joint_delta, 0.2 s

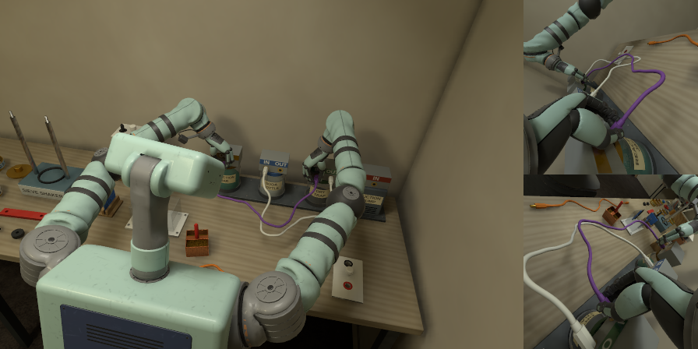R joints 106 52 -66 40 151 -125 -43, 663 -288 150, 7 -29 -95, -20 93 -30, 8, tips 16 30 104, 20 50 107, 7 51 107. L joints 103 35 -55 53 139 -96 -27, 650 26 150, 4 -3 -100, 8 100 -3, 8, tips 15 -30 104, 22 -50 106, 9 -52 106. Torso joints 114. Base. Camera -234 -238 850, 77 11 -62, 20 -98 7

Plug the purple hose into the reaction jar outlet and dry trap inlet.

R509475499447493491480492t501531484i496479491m497480490 L503490501465501490484492t502472485i495517493m495517491 B500500500
